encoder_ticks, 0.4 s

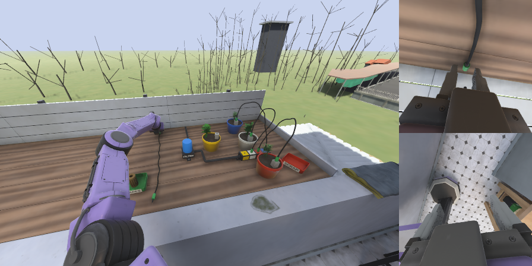R joints 159 -17 -58 79 72 -127 -4, 407 -423 374, 0 0 -100, 0 -100 0, 94. L joints 119 67 27 44 93 44 19, 531 817 31, 39 51 -77, -80 61 0, 32. Torso joints 732. Base. Head 41 33. Camera 118 60 548, 63 56 -54, 66 -75 0
3858,1860,1389,2946,2872,597,2003,94,3401,2811,2356,2549,3110,2549,2262,32,732,0,0,2048,2520,2423

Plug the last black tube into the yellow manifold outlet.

3857,1860,1390,2945,2873,597,2004,94,3315,2791,2399,2492,3175,2527,2232,32,732,0,0,2048,2518,2423
